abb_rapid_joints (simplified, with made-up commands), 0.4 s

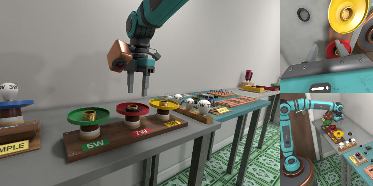R joints 1 3 106 0 72 -111, 670 -13 875, -1 0 -100, -94 -33 0, 58. Camera 226 237 978, 84 -50 -21, -50 -87 5
MoveAbsJ [1.3,2.7,105.8,0.3,71.7,-110.8], v10, fine, tool0;
g_MoveTo 58.3;

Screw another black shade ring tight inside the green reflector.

MoveAbsJ [6.2,10.8,99.8,0.1,69.2,-100.4], v300, fine, tool0;
